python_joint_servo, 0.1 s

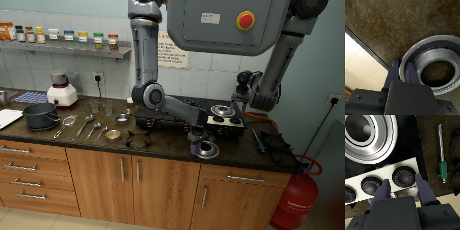R joints -1 -5 14 94 -70 -95 64, 384 -223 174, 1 0 -100, -13 -99 0, 55. L joints -19 0 -46 78 30 -61 58, 164 6 15, 0 0 -100, 64 -77 0, 19. Torso joints 712. Base. Camera -713 83 693, 88 6 -47, 10 -99 6
right.servo_j([-0.020, -0.091, 0.236, 1.649, -1.226, -1.658, 1.119])
right.gripper.move(0.055)
left.servo_j([-0.333, -0.008, -0.802, 1.357, 0.519, -1.064, 1.005])
left.gripper.move(0.019)
torso.move(0.712)
base.move(0.000, 0.000, 0.000)

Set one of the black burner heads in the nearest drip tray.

right.servo_j([-0.066, -0.127, 0.264, 1.708, -1.177, -1.684, 0.924])
right.gripper.move(0.089)
left.servo_j([-0.331, -0.012, -0.797, 1.345, 0.512, -1.059, 1.006])
left.gripper.move(0.020)
